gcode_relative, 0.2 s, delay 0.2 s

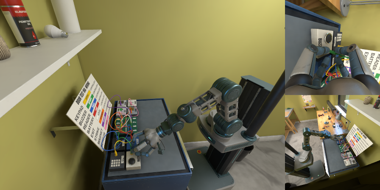R 718 136 1041, 82 -1 -58, 40 -71 58, 31, tips 0 -25 157, 25 0 157, 0 25 157, -24 0 158. Base. Camera 771 561 1676, -19 -81 -55, -97 23 -1

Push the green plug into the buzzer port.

G91 G1 X6.5 Y-0.6 Z-2.0 A0.1 B11.1 C0.0 S30.3
